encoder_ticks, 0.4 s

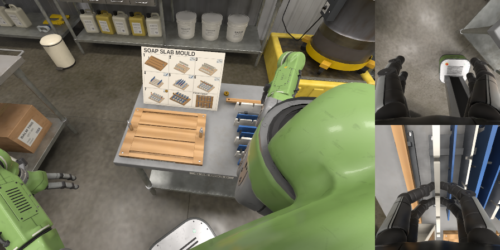R joints 60 32 41 21 143 114 -58, 365 -693 92, 1 0 -100, -77 64 -1, 3, tips 18 -9 145, 18 10 146, -18 9 146, -18 -10 146. L joints 10 -19 76 55 121 147 -159, 477 267 128, 0 0 -100, 0 -100 0, 126, tips 18 74 147, 18 -74 147, -18 -74 147, -18 74 147. Torso joints 740. Base. Head -33 55. Camera 94 -42 768, 48 -31 -82, -55 -84 0
2733,2412,2516,2282,3670,3346,1386,3,18,-9,145,18,10,146,-18,9,146,-18,-10,146,2164,1831,2913,2676,3421,3719,233,126,18,74,147,18,-74,147,-18,-74,147,-18,74,147,740,0,0,2048,1671,2676

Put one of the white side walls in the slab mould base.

2680,2338,2686,2282,3577,3501,1350,0,18,20,125,18,-34,112,-18,-33,113,-18,33,112,2164,1833,2912,2676,3422,3719,234,126,18,74,147,18,-74,147,-18,-74,147,-18,74,147,740,0,0,2048,1671,2676
